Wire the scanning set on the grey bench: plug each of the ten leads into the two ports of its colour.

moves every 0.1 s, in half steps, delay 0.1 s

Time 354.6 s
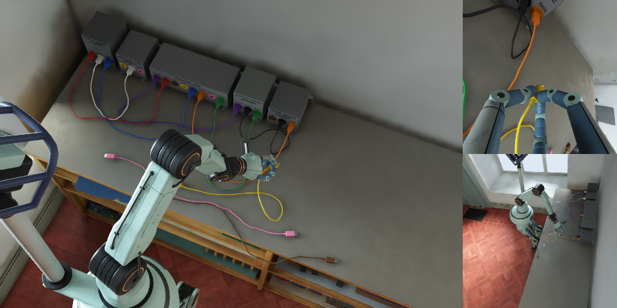C564 R534902433574559531563453439007t500485645i502503640m487509645e465786386

R415498564499480498500t499524485i494496496m526472472
R414500565499480498500
R414500563499480498500
R414500563499478498500
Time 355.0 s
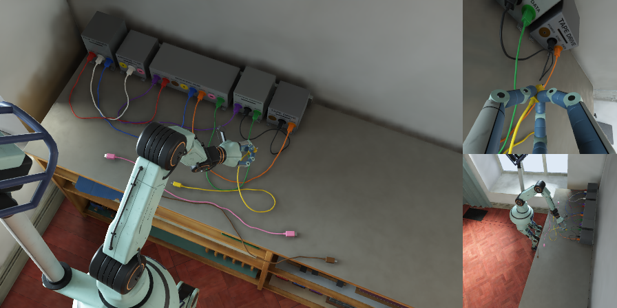C564 R515902447570558541571451449007t500485645i502503640m487509645e456785392

R417500563497478497500t499524485i495496497m525472472
R415500564497480497500
R413498564499480498500
R414498565499480498500t499523485i496496497
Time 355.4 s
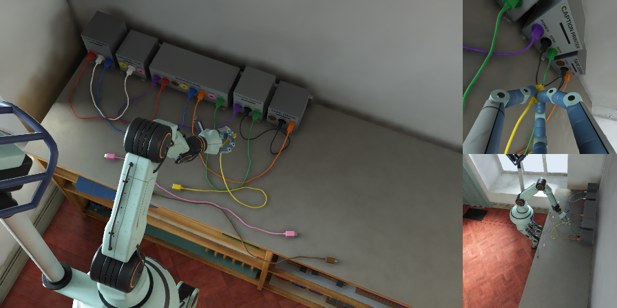C564 R497902461564558550576448461007t500485645i502503640m487509645e447786396

R415498564499480498500t499523485
R415498564499478498500t499524485m526472470
R414498563499478498500t499525485
R413500564497480497500t499524485i497496498m526472472
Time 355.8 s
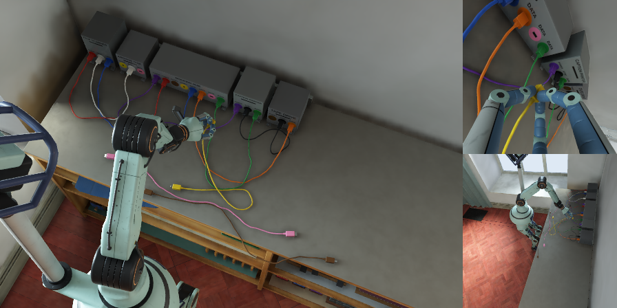C564 R478902475557558559581447474006t500485645i502502640m487508645e438787400

R415500564497480497500t499524485m525473473
R414498565499478498500t499524485m525472472
R415500564499480498500t499524485m526472471
R421506567499480498500t499525484i495496497m527472470
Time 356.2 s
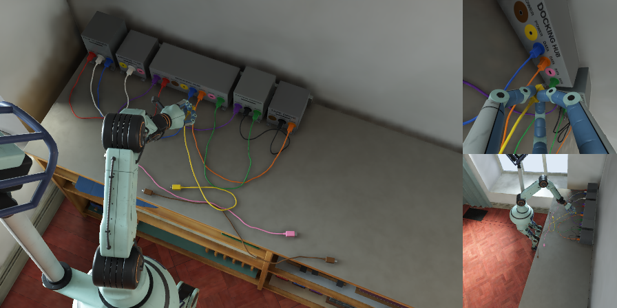C564 R459902489549558566582445487006t500485645i502502640m487508645e430790404

R432514571499482498500t499526484i496496497
R460528564499486498500t499526483i495495496
R485534554t499526483
R501528536500494500500t499526483i495496497m527471470
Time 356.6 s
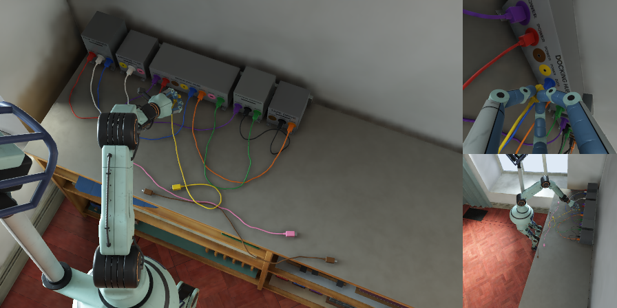C564 R447906504542558570582443497006t500485645i502502640m487508645e424797409

R507516518t498526483i496496497
R505508506t498526483
Rt498526483
Rt498526483
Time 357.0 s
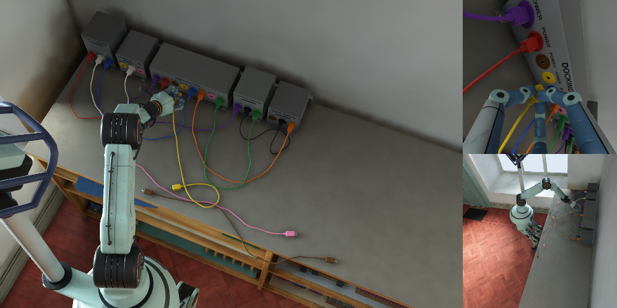C564 R448909507541558571582443499006t500485645i502502640m487508645e425803412

Rt498526483
R501500502503500500500t498526483
R506502508507500499500t498526483i497496498
R509502514510498497500t498526483m527472470
R508502516510498497500t498526483
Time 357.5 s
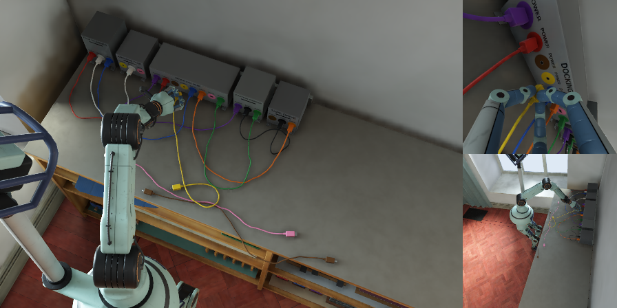C564 R448909508541556572582443497006t500485645i502501640m487508645e425804412

R507504515509498498500t498526483
R507502512507498499500t498526483
R506502511t498526483
R505502509t498526483
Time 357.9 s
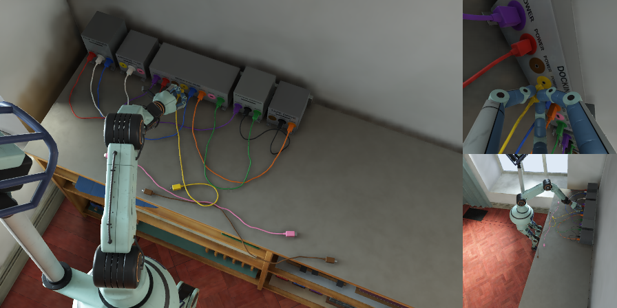C564 R450910511541551576581442495006t500485645i503501641m487508645e426807414

R504502507t498526483
R504502507t498526483
R504500507t498526483
R505500509t498526483
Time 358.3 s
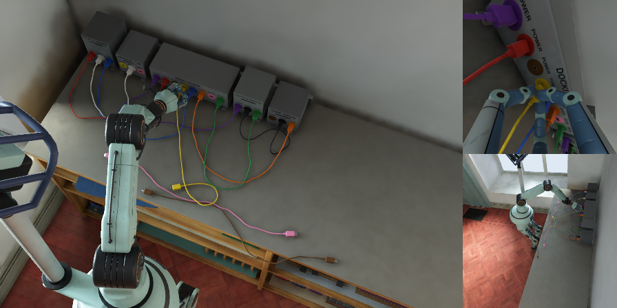C564 R451910513540550576582442495006t500485645i503501641m487508645e427808414

R505500512t498526483
R506500513t498526483i497497498
R507500515t498526483i498497498
R508500516t498526483
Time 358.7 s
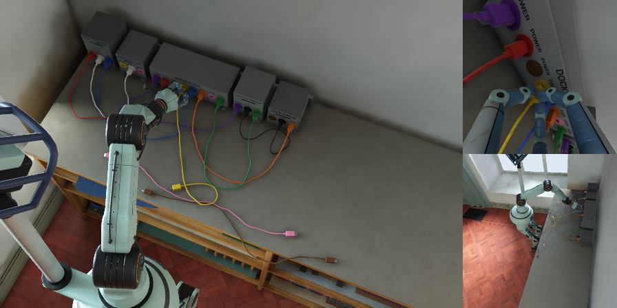C564 R451910514540551576582442495006t500485645i502501640m487508645e427809415

R507502518t498527483i498497499
R507500518t498527483
R508500519t498527483i499497499
R508502519t500526484i482490482m531482475
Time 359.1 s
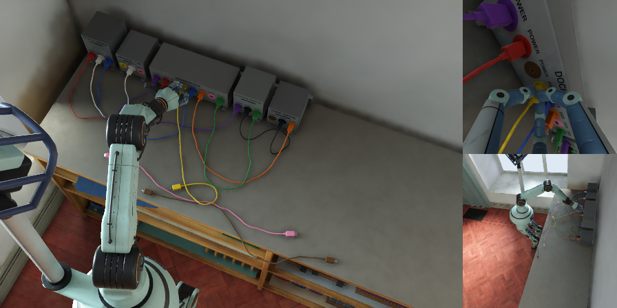C564 R451910515541551576582442495006t500485645i502501640m486508645e427810415

hold
hold
Ri484491485
R508504516t500520489i488493490m525486483
R504502507t500507497i496498498m509495496
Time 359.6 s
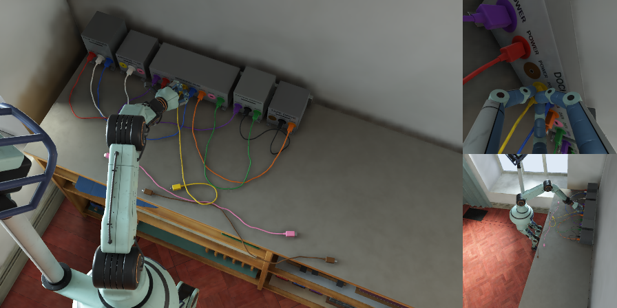C564 R451910515541551576582443495005t500485645i500500637m486508645e427810415

R499500498t500499500i501501501m499500500
R500500497t500498500i502501501m498501500
R500498500
R500492497
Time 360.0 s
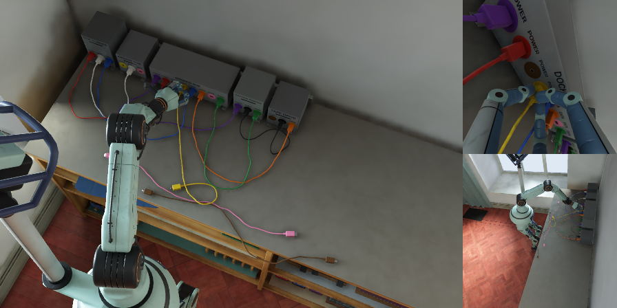C564 R451910515541550576582442495009t500482645i501501638m485509645e427809415

R496482493
R493470482i501500500
R490460472t500501499m501499500
R484456461t500499500i508504503m500500501
